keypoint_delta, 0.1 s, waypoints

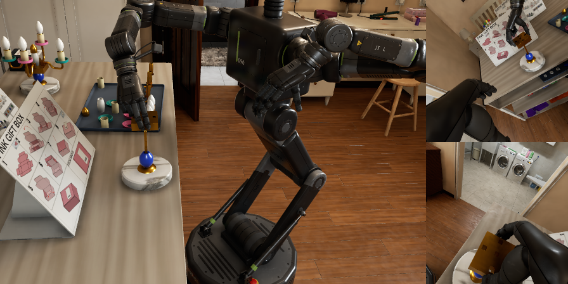R -171 582 1062, 25 97 4, 14 1 -99, 70, tips 15 5 125, 23 90 126, 6 90 125, -10 43 56, -22 42 51. L 192 468 940, 0 100 0, 97 0 23, 96, tips 15 12 123, 21 -106 124, 4 -106 125, -13 -107 122, -28 -104 102. Base. Camera 1652, 3 52 85, 100 -5 0

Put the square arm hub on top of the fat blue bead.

R499508500505500484501498513t502534495i499484499m499483498r500500499l500500500 L500499501500501500500501499 B500499500
